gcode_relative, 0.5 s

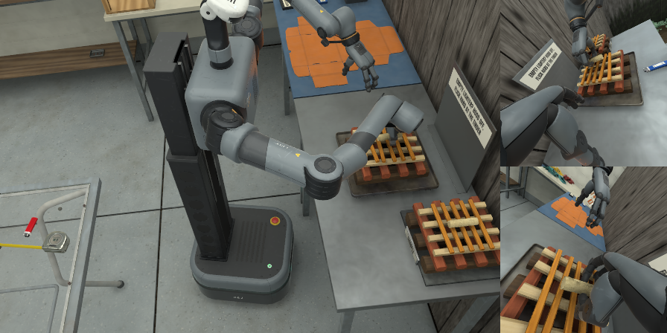R 572 30 965, 0 0 -100, 3 100 0, 8, tips 17 28 108, 25 62 109, 6 43 69, -13 41 61. L 462 269 1004, 0 0 -100, -77 64 0, 96, tips 17 13 122, 29 -106 123, 6 -107 124, -13 -40 66. Base. Camera 350 -1026 2100, -16 61 -77, 99 14 -9

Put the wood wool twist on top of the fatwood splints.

T1 G91 G1 X-0.3 Y4.7 Z-17.8 A-0.6 B2.7 C-2.1 S5.0
